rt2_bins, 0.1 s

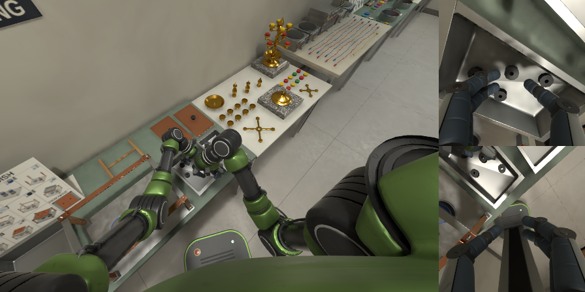R 378 -48 268, 1 -3 -100, -12 -99 3, 31, tips 0 -25 145, 12 24 147, -12 24 146. L 553 13 63, 0 0 -100, -51 -86 0, 37, tips 0 28 145, 12 -26 147, -12 -26 147. Base. Camera 100 -18 930, 51 -13 -85, -25 -97 0

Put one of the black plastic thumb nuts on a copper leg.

0 128 128 128 128 128 128 191 128 128 128 128 128 128 128 128 128 128 128 123 128 128 128 180 128 128 128 128 128 128 128 128 128 128 128 128
